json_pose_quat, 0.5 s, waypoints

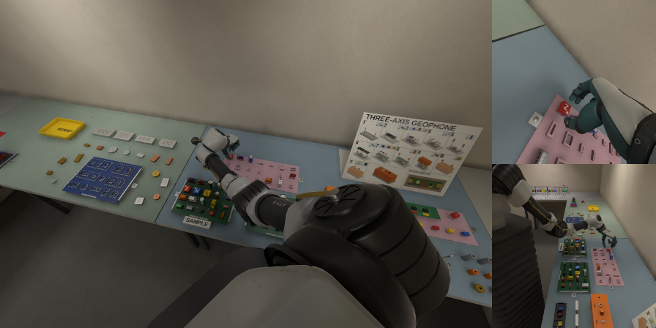R 562 -400 46, -12 -13 -98, 62 -78 3, 36, tips 15 21 125, 24 72 125, 6 73 125, -10 40 66, -22 40 59. Base. Head -41 52. Camera 50 -54 737, 47 -41 -79, -66 -75 0
{"arm": {"position": [0.562, -0.400, 0.046], "rotation": [0.040, 0.941, 0.328, -0.078], "gripper": 0.036, "thumb": [0.015, 0.021, 0.125], "index": [0.024, 0.072, 0.125], "middle": [0.006, 0.073, 0.125], "ring": [-0.010, 0.040, 0.066], "little": [-0.022, 0.040, 0.059]}, "base": [0.000, 0.000, 0.000], "head": [-0.720, 0.900]}

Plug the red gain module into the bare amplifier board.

{"arm": {"position": [0.568, -0.402, 0.040], "rotation": [0.039, 0.950, 0.298, -0.082], "thumb": [0.015, 0.022, 0.124], "middle": [0.007, 0.073, 0.125], "little": [-0.021, 0.040, 0.059]}}
